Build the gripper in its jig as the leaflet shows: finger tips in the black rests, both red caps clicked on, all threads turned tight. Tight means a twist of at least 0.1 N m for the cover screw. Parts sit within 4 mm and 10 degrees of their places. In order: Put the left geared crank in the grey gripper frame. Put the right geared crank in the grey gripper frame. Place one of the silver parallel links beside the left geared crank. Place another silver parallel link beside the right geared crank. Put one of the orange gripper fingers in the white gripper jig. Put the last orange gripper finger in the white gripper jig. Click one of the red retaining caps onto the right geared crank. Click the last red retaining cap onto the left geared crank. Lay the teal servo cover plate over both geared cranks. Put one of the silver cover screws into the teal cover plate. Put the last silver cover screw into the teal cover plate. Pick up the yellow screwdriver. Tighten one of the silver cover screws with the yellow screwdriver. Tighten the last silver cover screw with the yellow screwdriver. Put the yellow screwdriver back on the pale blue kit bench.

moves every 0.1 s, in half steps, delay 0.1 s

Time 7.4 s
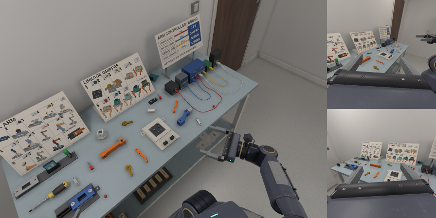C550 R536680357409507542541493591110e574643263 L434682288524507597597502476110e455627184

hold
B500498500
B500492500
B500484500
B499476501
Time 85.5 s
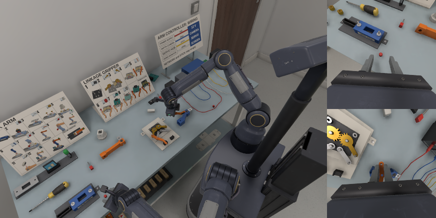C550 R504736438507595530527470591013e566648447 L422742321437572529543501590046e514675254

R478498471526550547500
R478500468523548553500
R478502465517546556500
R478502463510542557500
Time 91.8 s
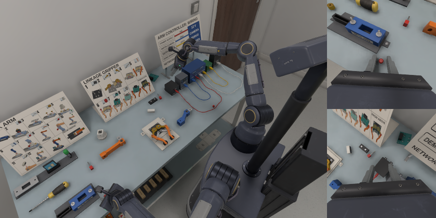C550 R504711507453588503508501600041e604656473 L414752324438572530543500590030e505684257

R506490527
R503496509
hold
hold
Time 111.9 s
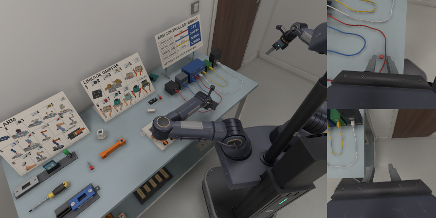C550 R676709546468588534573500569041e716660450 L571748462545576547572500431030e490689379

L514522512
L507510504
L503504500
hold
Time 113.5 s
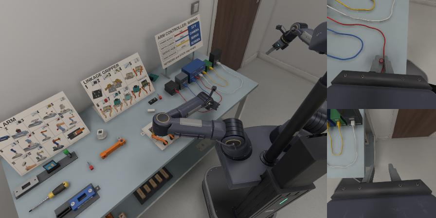C550 R676709546468588534573500569041e716660450 L574751465544577546573500431013e490692386

L483438502500474500500e509448480
L459434497500456500500e514436457
L435444490501442499500e519436435
L413460481503434500500e520446423
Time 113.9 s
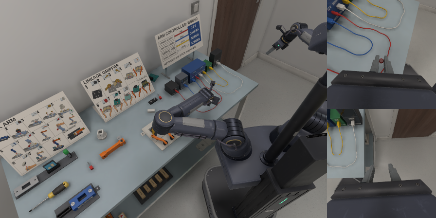C550 R676709546468588534573500569041e716660450 L567738465532577555587500450013e492682381

L404478475501434501500e519464424
L398488470500432500500e520474428
L399494466500432500500e519480438
L396498460500432500500e518484447
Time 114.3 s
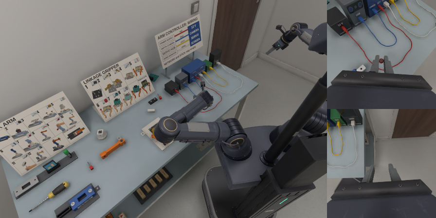C550 R676709546468588534573500569041e716660450 L548734460503576564600500496013e496673365

L397500455500432500500e518486452
L397500452500432500500e519486459
L399498449501432501500e518486469
L401498445500432500500e518486475
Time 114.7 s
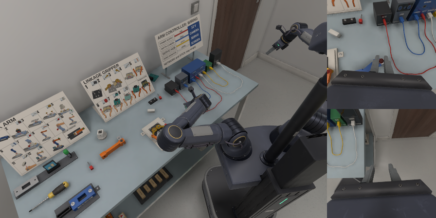C550 R676709546468588534573500569041e716660450 L526734451473576558590499543013e500670354

L403498441500432500500e517484481
L405500438499432501500e514482489
L410500434499432501500e513482493
L411500430500432500500e513484493
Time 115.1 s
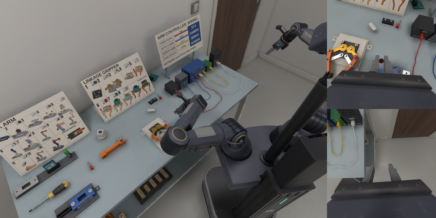C550 R676709546468588534573500569041e716660450 L506734439448576539559499581013e504667348

L416500428500432500500e510486496
L417500424500430500500e507486502
L421500423500432500500e506490503
L426500422500432500500e504492504
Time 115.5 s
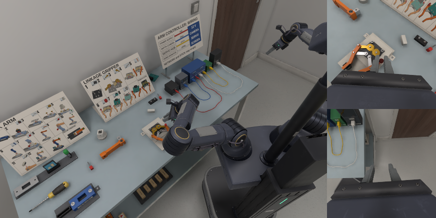C550 R676709546468588534573500569041e716660450 L488734424436576510513498599013e506665347

L433504423499434499500e500498506
L440510428499440499500e496506507
L449518438499452501500
L463528458499472501500
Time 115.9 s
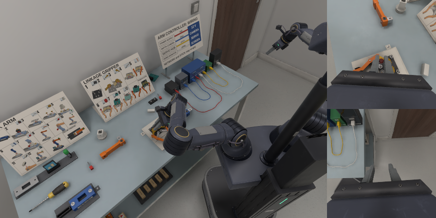C550 R676709546468588534573500569041e716660450 L474736409439577481469499595013e507664346

L477532478
L490522493
L497508497
hold
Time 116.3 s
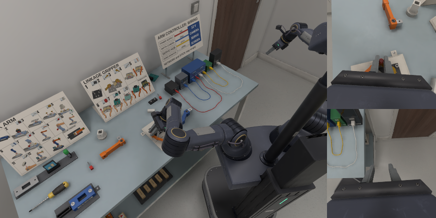C550 R676709546468588534573500569041e716660450 L470741405440576476462499592013e505667347

hold
hold
hold
L503498500
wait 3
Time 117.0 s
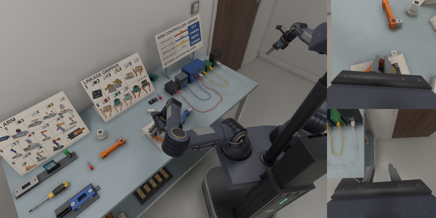C550 R676709546468588534573500569041e716660450 L470741405440576476462499592013e505667347

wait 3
L503500497501498499500
L506504497
L504506499
L501504499
L501504499
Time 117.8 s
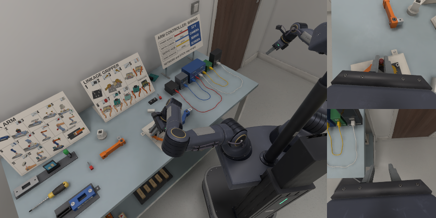C550 R676709546468588534573500569041e716660450 L471742405441577476461499592013e505668347

L501504499
L501506499
L501508499
L501510499
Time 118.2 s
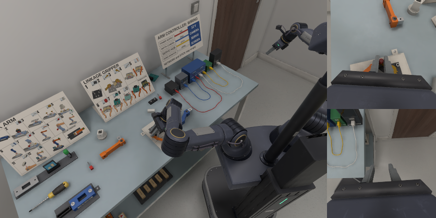C550 R676709546468588534573500569041e716660450 L471743405441577476461499592013e504668347

L501510499
L500512497
L500514497
hold
